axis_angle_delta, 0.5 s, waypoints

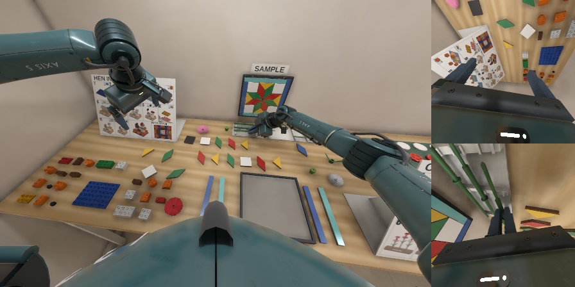R 682 -182 39, 41 46 -78, -90 10 -42, 7. L 486 228 282, 34 27 -90, -83 54 -15, 110. Base. Head 0 46. Camera 110 0 536, 70 0 -72, 0 -100 0

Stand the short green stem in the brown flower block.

right position: -1.9 -3.2 8.3; rotation: -0.59 -0.52 0.62 15.7; gripper: 0.0
left position: -0.1 0.0 0.0
base: 0.0 0.0 0.0
